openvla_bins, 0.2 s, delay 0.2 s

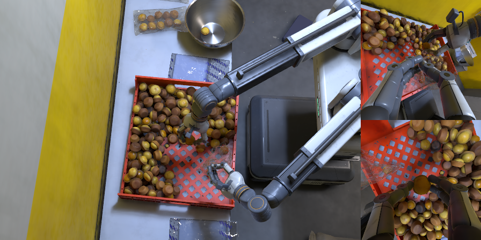R 39 77 1584, -18 60 78, -90 -42 12, 29, tips 0 -23 146, 12 22 147, -12 24 147. L 117 171 1473, -53 -43 73, 40 -89 -23, 0, tips 0 3 146, 12 -4 148, -12 -4 148. Camera 1664, 1 -33 -94

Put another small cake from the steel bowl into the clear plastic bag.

136 115 101 131 121 110 57 128 128 128 128 128 128 128 128 128 128 128 128 128 128 128 0 128 128 128 128 128 128 128 128 128
